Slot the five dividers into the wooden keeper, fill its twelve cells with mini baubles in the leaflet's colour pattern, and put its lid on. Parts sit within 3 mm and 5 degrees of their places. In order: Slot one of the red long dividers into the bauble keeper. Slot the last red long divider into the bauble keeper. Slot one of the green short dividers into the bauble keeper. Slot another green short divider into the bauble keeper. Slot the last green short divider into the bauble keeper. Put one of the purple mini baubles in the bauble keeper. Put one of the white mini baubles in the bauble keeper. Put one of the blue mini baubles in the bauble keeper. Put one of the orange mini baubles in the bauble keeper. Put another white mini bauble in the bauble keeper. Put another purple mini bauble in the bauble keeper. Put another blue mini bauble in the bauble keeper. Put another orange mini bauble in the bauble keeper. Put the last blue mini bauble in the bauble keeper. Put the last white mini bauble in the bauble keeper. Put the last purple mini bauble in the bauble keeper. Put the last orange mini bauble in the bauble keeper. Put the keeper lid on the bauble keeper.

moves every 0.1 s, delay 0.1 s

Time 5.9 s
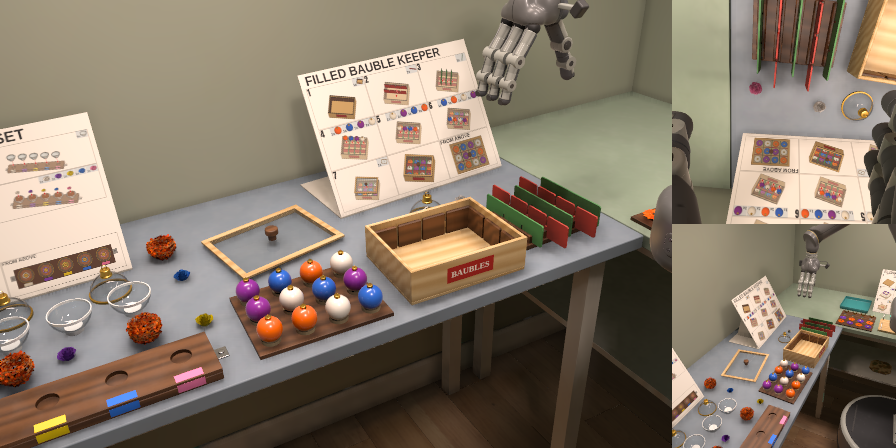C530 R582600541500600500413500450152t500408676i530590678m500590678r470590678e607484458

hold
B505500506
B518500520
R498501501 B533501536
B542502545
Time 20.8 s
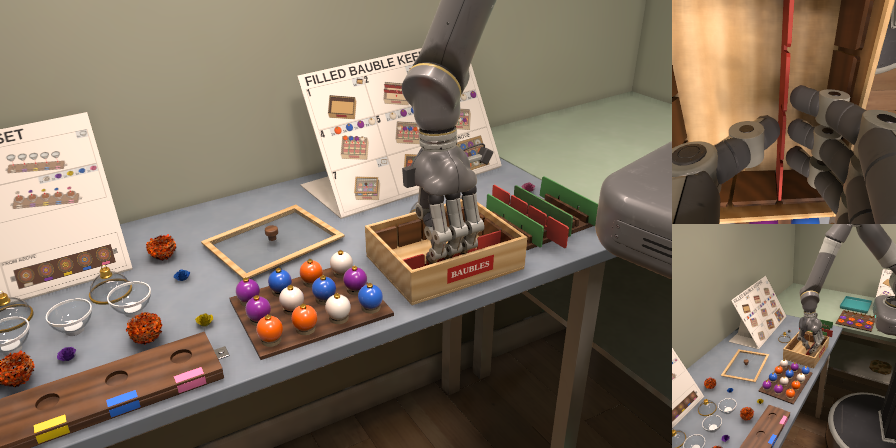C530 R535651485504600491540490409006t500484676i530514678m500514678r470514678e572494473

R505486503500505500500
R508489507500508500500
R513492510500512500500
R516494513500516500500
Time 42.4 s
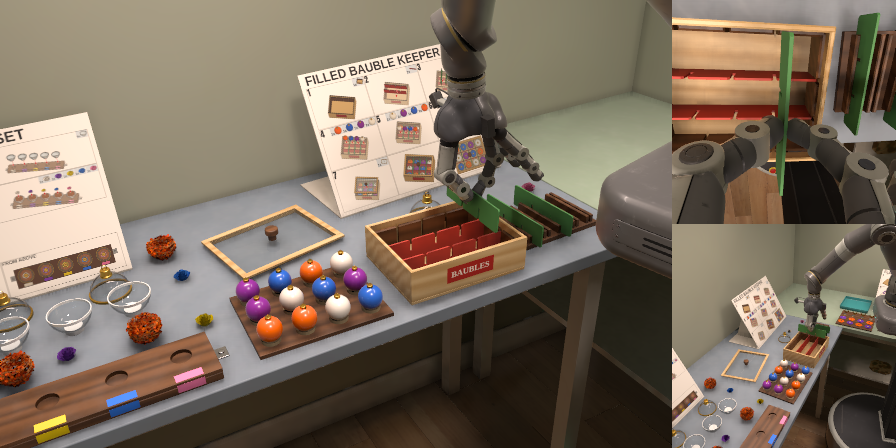C530 R548633498509600505592490539000t500488676i530613667m500511678r470611668e545498421

R500505501e498502503
Re500501503
hold
hold
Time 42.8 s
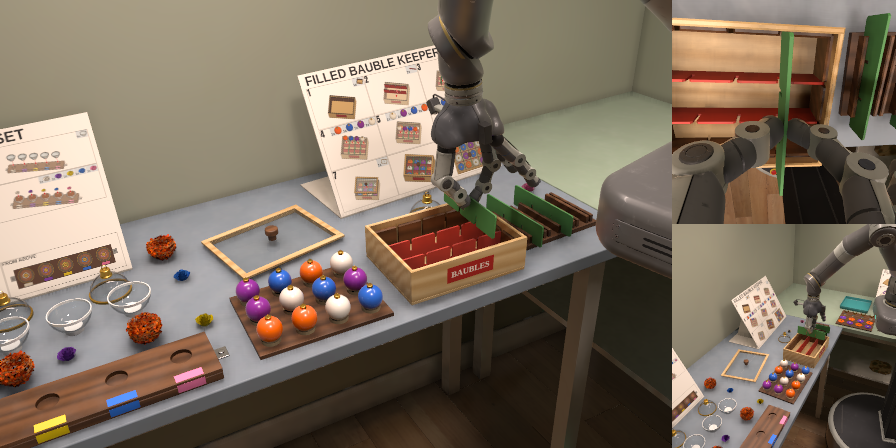C530 R547635498508600505591491539000t500488676i530613667m500511678r470611668e544500422

hold
R500500499500500498500
R500501499501500495500
R499503500
R499505500
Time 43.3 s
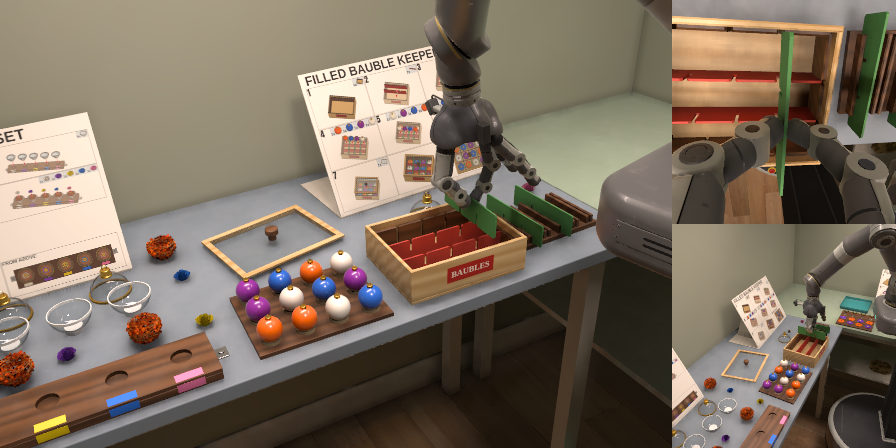C530 R547635498512599505591487539000t500488676i530613667m500511678r470611668e543502420

R501506500
R501508500
R500511500
R500513500
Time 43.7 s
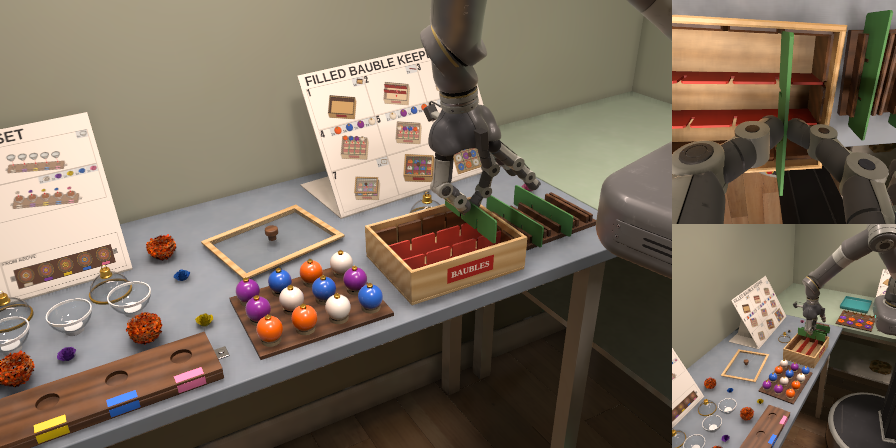C530 R547638498513599505591486539000t500488676i530613667m500511678r470611668e541504421

R500515500
R500515500
R500516500
R500516500500500500500
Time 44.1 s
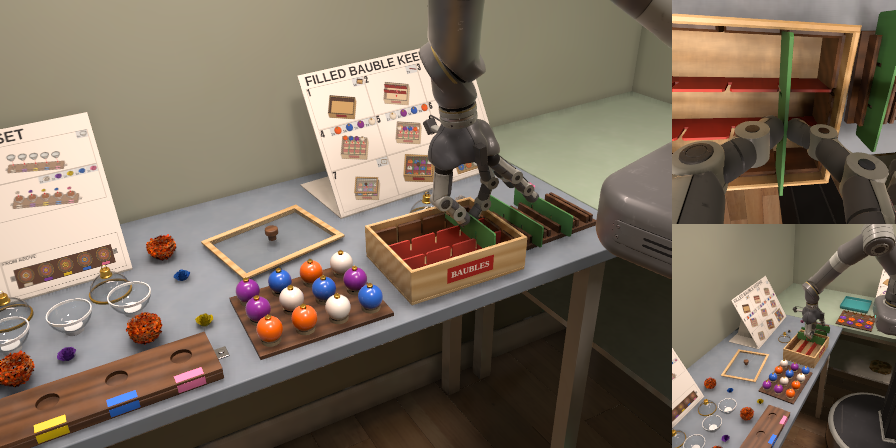C530 R547646498513599505591486539000t500488676i530613667m500511678r470611668e537508424

R500514500
R501511500
R500507500
R500504500
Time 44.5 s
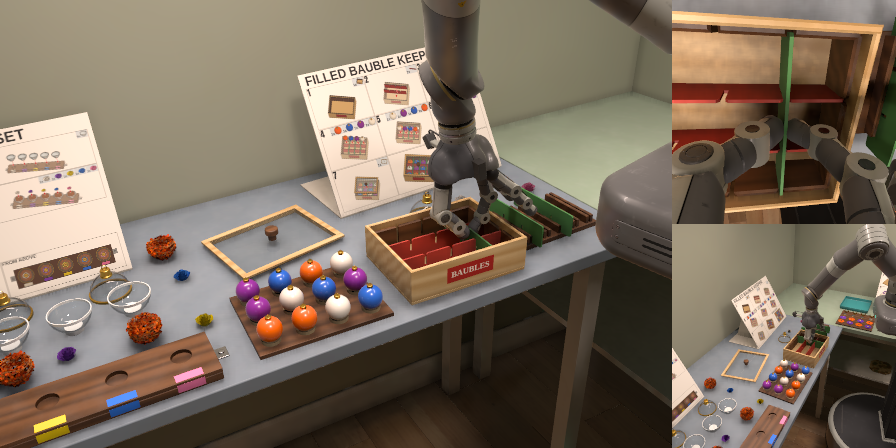C530 R547651498513599505591486539000t500488676i530613667m500511678r470611668e535511426

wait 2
R500500500
hold
Rt500503499m500495498
Rt500501500m500498500
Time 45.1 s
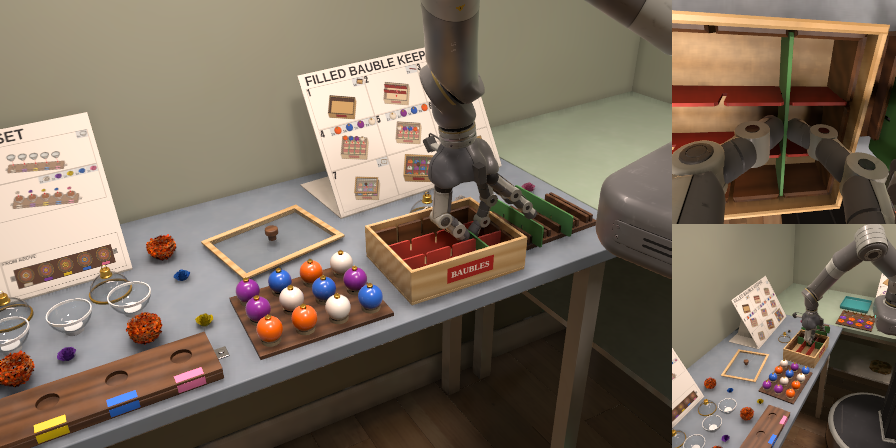C530 R547652498513599505591486539000t500488676i530613667m500511678r470611668e535512427

Rt500499500m500501500
Rt500498500m500502500
Rt500496500m500503500
Rt500495500m500504500
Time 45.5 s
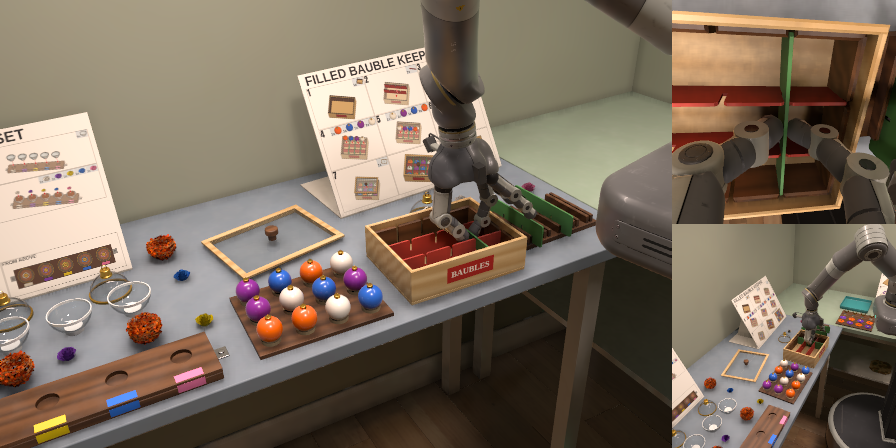C530 R547652498513599505591486539002t500487677i530613667m500512679r470611668e535512427

Ri500502498r500502498
Ri500507495r500508494
Rt500499499i500509493r500511492
Ri500509493r500510492
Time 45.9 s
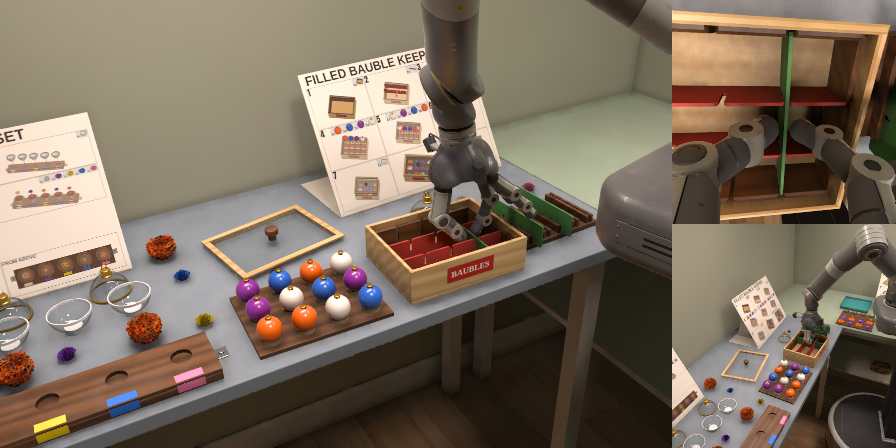C530 R547652498513599505591486539010t500482677i530617664m500516679r470615665e535512427

Rr500507494
Ri500503497
Ri500502498
hold
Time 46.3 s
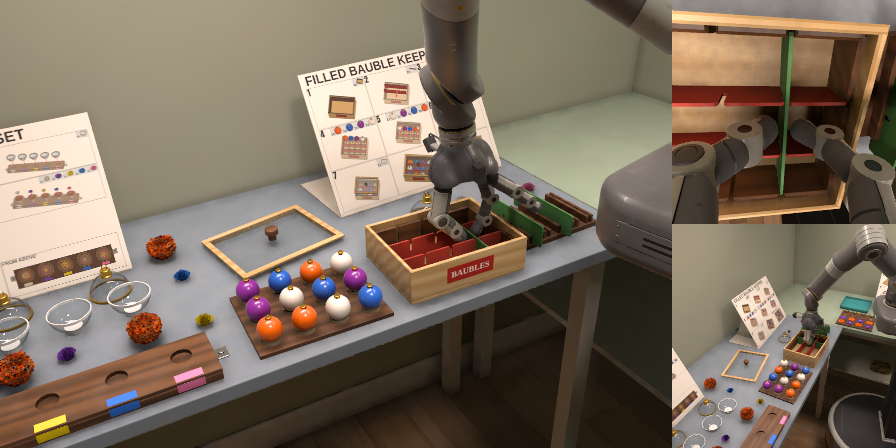C530 R547652498513599505591486539010t500482676i530623658m500516679r470623658e535512427

Ri500504497
R500499500
R500495500i500502498
R500491500
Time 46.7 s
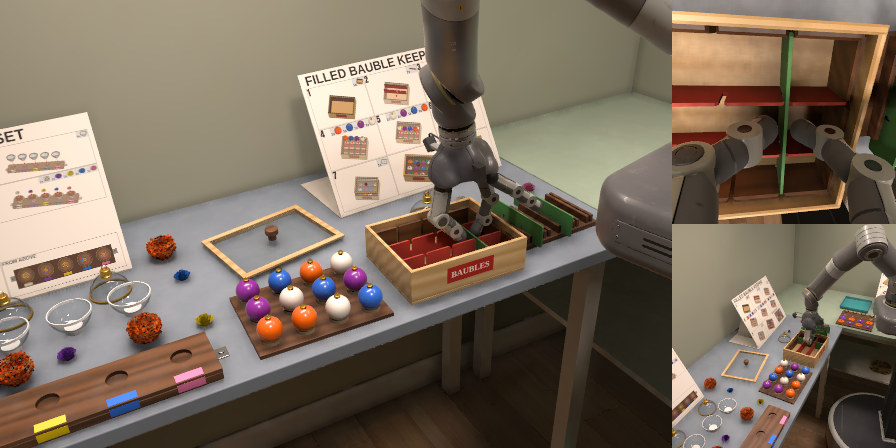C530 R547652498513599505591486539010t500482676i530624657m500516679r470624658e535511427

R501485500
R502480501
R509481505
R517484510499499500500
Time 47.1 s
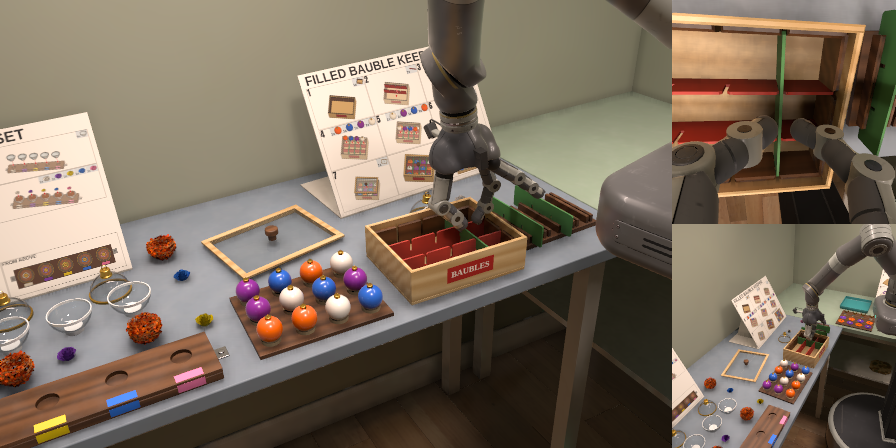C530 R548645498513599506591486539010t500482676i530625657m500516679r470624657e538507424

R527488517499498501500e510489518
R536491522
R541495525500499501500
R542497526500498502500
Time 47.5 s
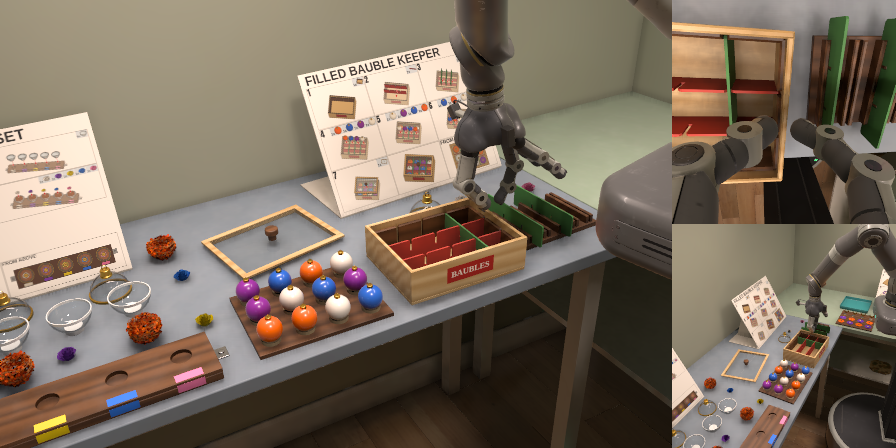C530 R561640506511599505590488541010t500482676i530625657m500516679r470624657e542502431

R542499525499498501500
R539501523499499501500
R534504520500499501500
R528506517500499501500
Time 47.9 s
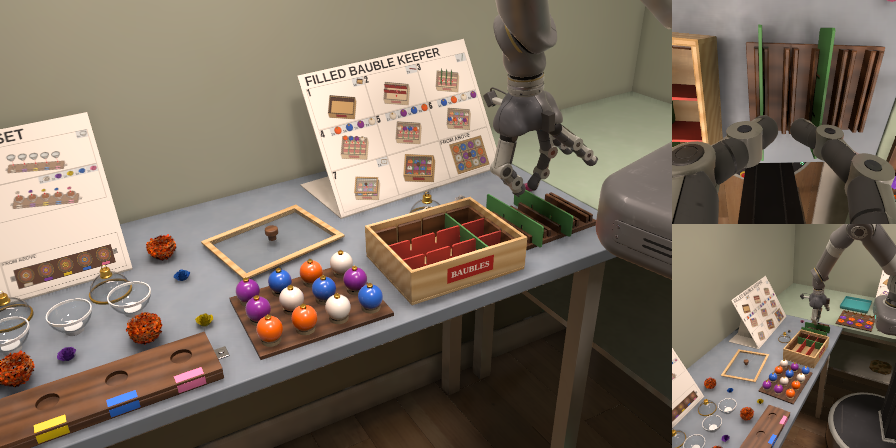C530 R578640517509600504589491544010t500482676i530625657m500516679r470624657e550499449

R521508512
R514510508
R506510504
R501507501
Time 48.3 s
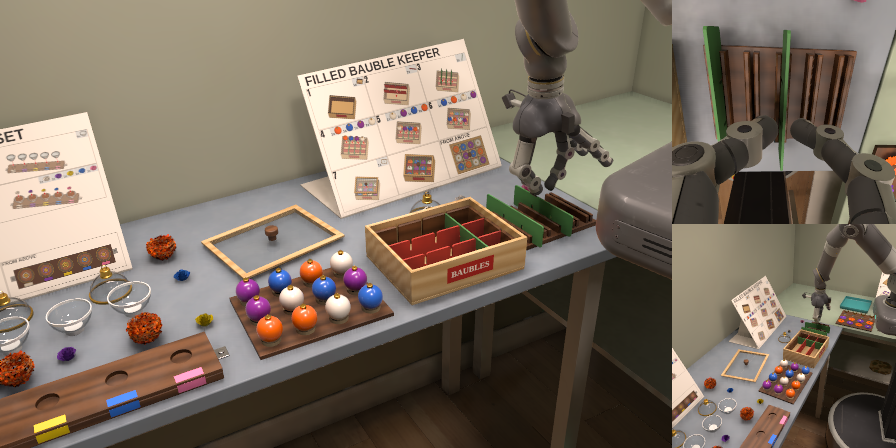C530 R587644522508600504589491544010t500482676i530625657m500516679r470624657e554500460

R500503500
hold
R500500500500499500500
hold
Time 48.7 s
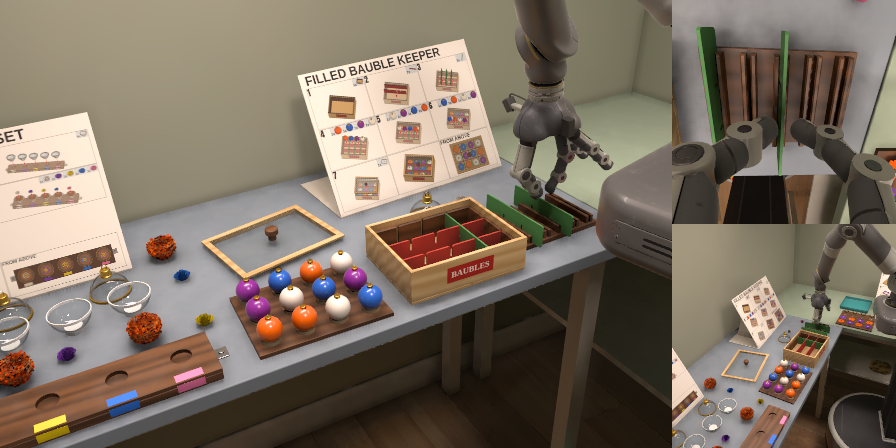C530 R587645522508600504589491545010t500482676i530625657m500516679r470624657e553501462

hold
R500502500
R500504500
R501508500
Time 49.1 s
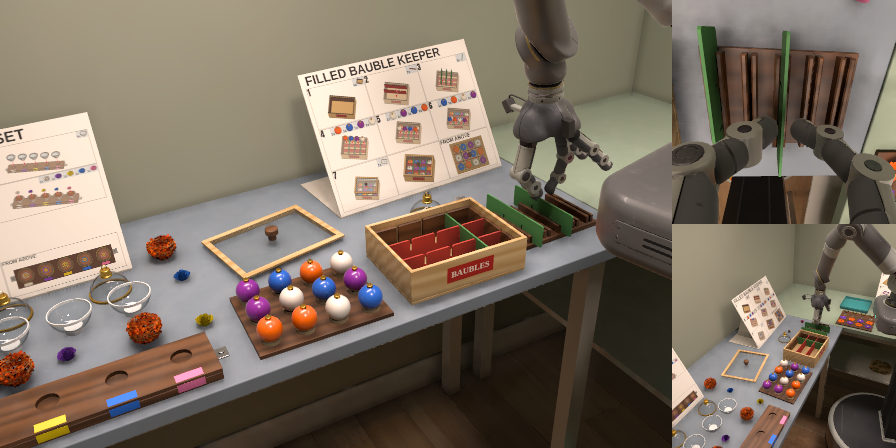C530 R587646522508600504589491545010t500482676i530625657m500516679r470624657e553502462

R501511500501501500500
R501511501
R501509500500500500500
R500506500
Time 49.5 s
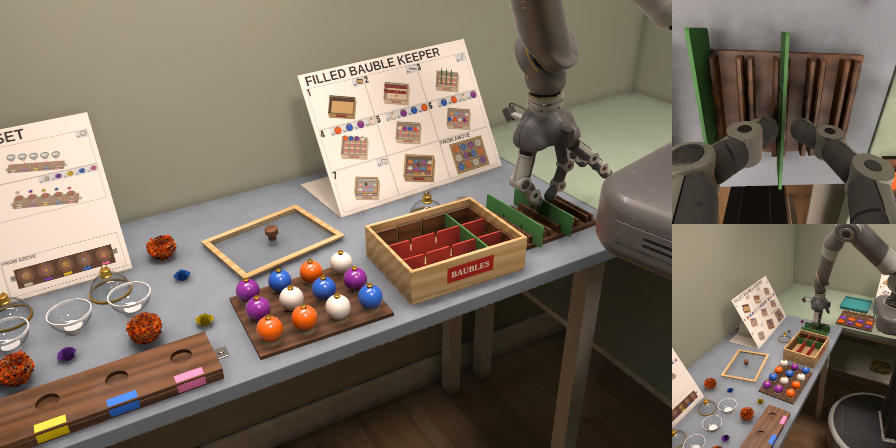C530 R587651522508600504589491545010t500482676i530625657m500516679r470624657e553504466

R500504500
hold
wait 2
Rt500504500m500494499
hold
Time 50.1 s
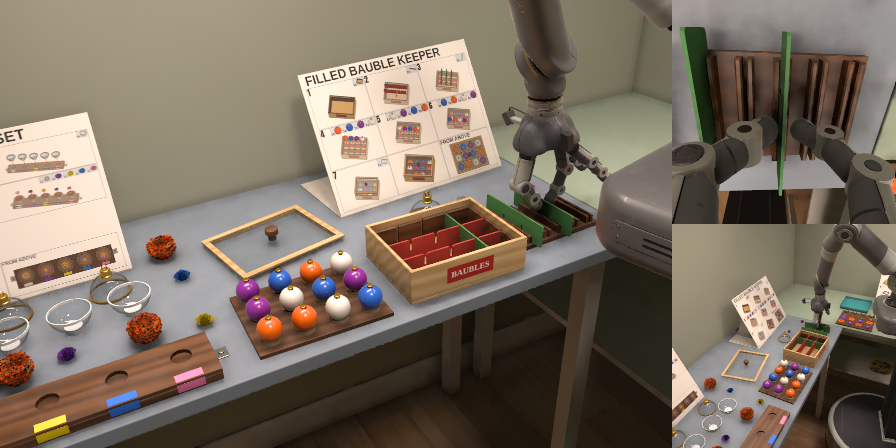C530 R587652522508600504589491544010t500482676i530625657m500516679r470624657e553505466

Rt500504500m500494499
Rt500504500m500495500
Rt500504500m500496500
Rt500501499i500499501m500498499
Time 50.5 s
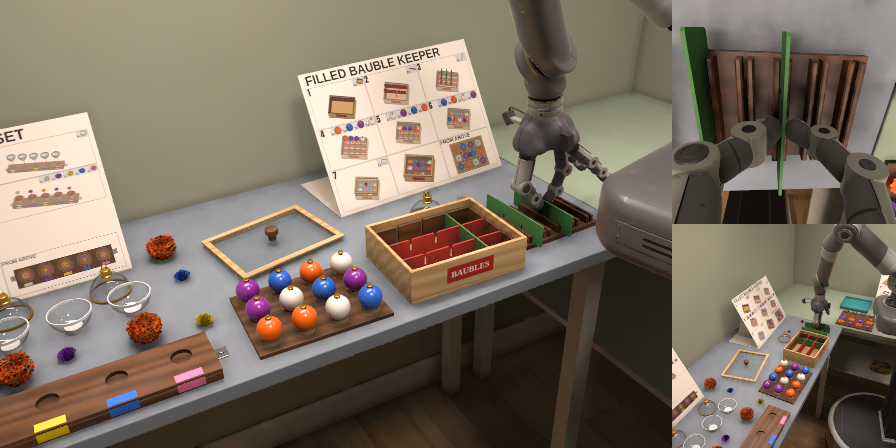C530 R587652522508600504589491545000t500486676i530625657m500510678r470624657e553505466

Rt500502499i500494505m500496498r500495504
Rt500504499i500493506m500494498r500493506
R500497500i500493506r500492506
R500493500i500493505r500492506
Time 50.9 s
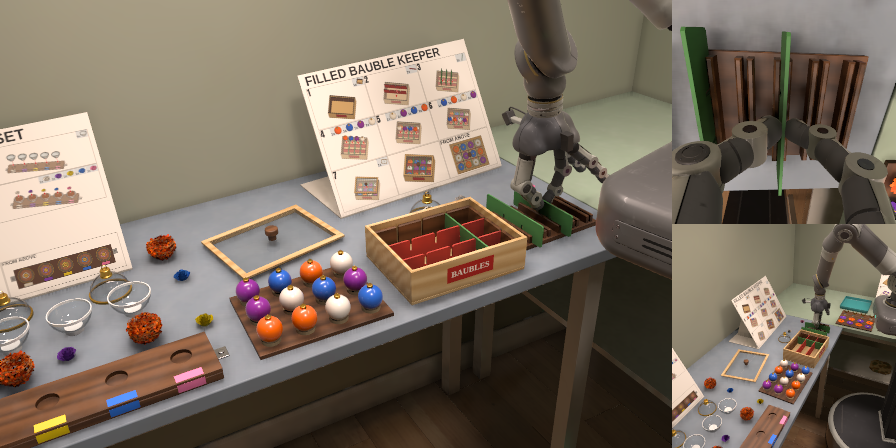C530 R587652522508600504589491545000t500487676i530620661m500510678r470621660e553505466

R500485500
R500476500r500495503
R497473498i500497502r500497502e500487479
R493475496
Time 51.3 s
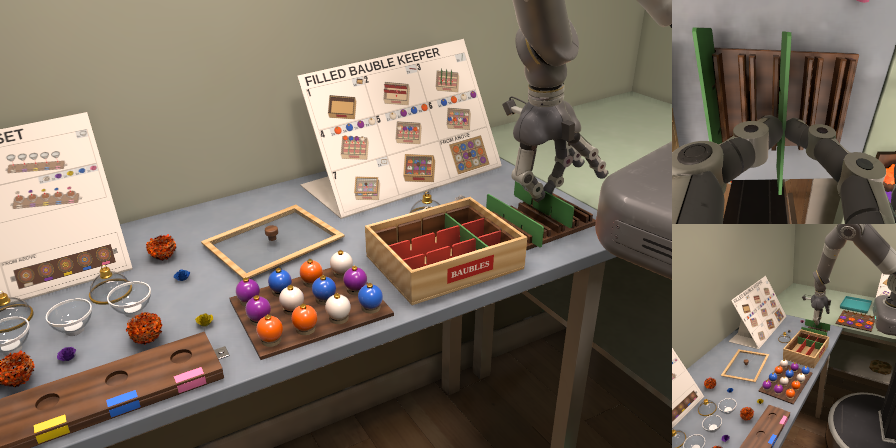C530 R587644522508600504589491544000t500487676i530613666m500510679r470612667e554500459

R483478491
R470481484500501500500
R461484478
R456488475499501499500
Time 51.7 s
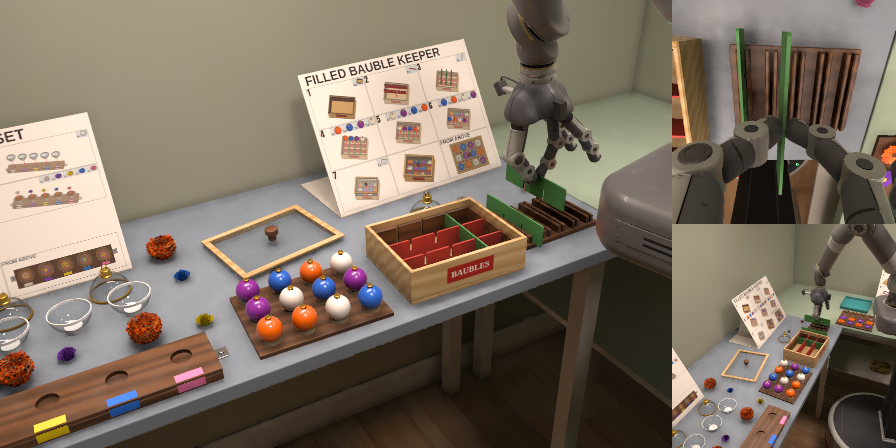C530 R579635518508600505589491544000t500487676i530611667m500510679r470611667e553496449

R455491475499501499500
R454494475500501500500
R455496475500502501500
R456498475e490508468
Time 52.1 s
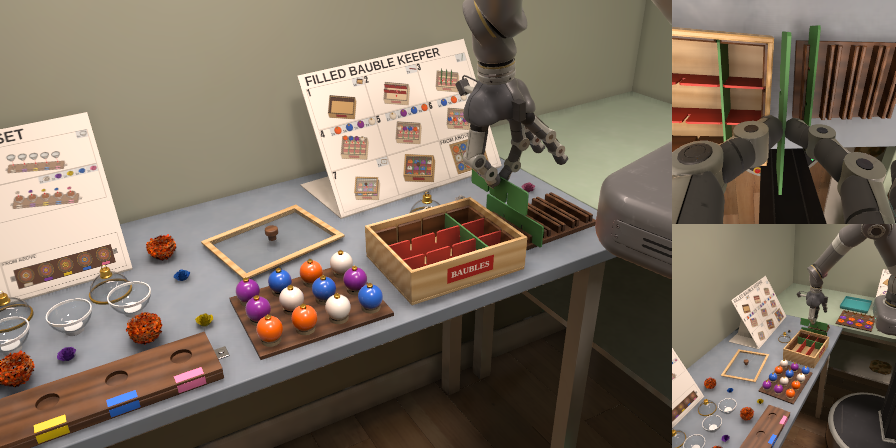C530 R557631505508600505590490542000t500487676i530611667m500510679r470611667e548496427

R459500478499501500500
R464503480
R472506485
R480509489500501501500
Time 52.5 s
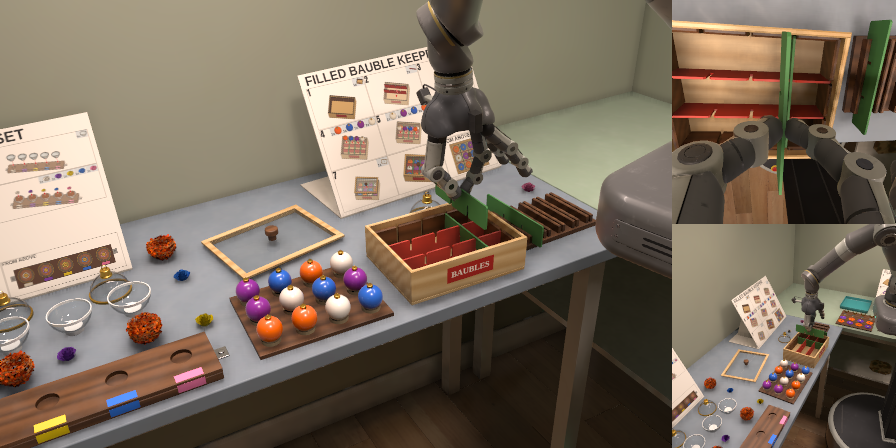C530 R542631496509600504591490540000t500487676i530611667m500510679r470611667e544499417

R487510493
R495509497
R500505500
hold
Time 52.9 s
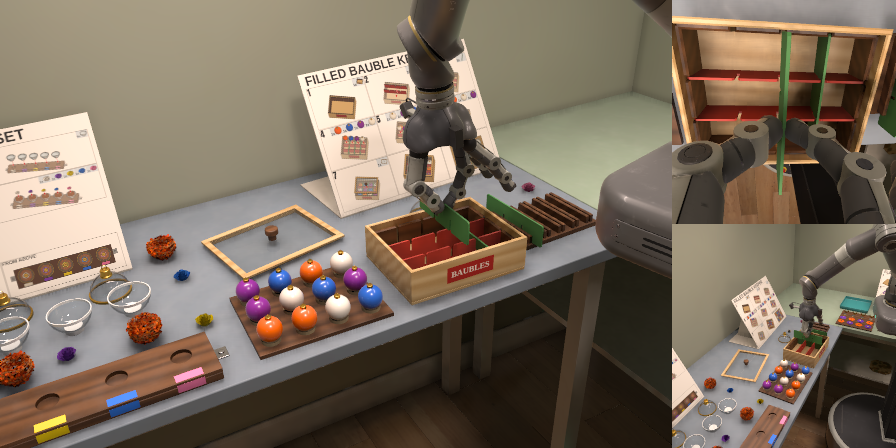C530 R536635493508600504591491539000t500487676i530611667m500510679r470611667e542503415

hold
R500500500
hold
hold
R501501500500500499500
